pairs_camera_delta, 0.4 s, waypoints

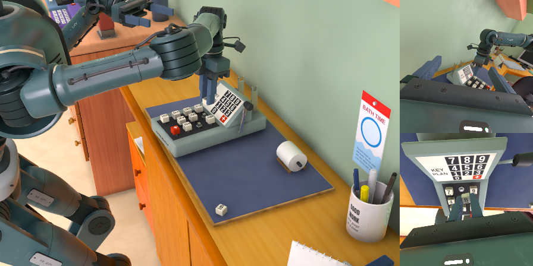R 19 -92 1315, -4 87 48, 61 41 -68, 18. L -115 -322 1393, 88 29 -38, -48 44 -76, 110. Base. Camera 1524, -4 -84 -55

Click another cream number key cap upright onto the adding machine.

R: position x=-8 y=+17 z=+22 rotation rx=+0.7 ry=+8.8 rz=+5.8 grip=-8 | L: position x=+0 y=+0 z=+0 | base forward=+0 left=+0 turn_left=+0.0
